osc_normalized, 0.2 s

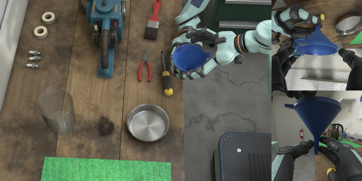R 520 -84 777, 5 99 12, 100 -4 -3, 13, tips 0 -19 176, 15 16 178, -15 16 178. L 519 -75 883, 76 -18 -62, 17 98 -9, 129, tips 0 75 177, 15 -76 178, -15 -76 178. Camera 659 766 1999, 3 -53 -85, -100 -5 0

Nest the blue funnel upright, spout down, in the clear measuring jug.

[0.000, 0.000, 0.000, 0.000, 0.000, 0.000, 1.00, 0.000, 0.000, 0.000, 0.000, 0.000, 0.000, 0.000, 0.000, 0.000, 0.004, 0.004, 0.003, 0.000, 0.000, 0.000, -0.46, 0.000, -0.036, 0.000, 0.000, 0.045, 0.000, 0.000, 0.045, 0.000]
